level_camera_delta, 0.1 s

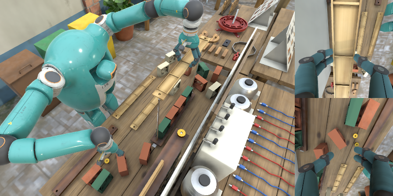R -190 817 288, -1 100 9, -97 -3 26, 50, tips 0 -34 145, 12 33 146, -12 33 146. L 167 542 628, 3 100 -2, -82 3 58, 48, tips 0 32 145, 12 -33 146, -12 -33 146. Base. Camera 1049, -2 80 60, 100 3 0

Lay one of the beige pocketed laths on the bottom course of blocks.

R500500500500500500499t500501500i500500500m500500500 L499505500499500500486t500478493i500519496m500518496 B500500500
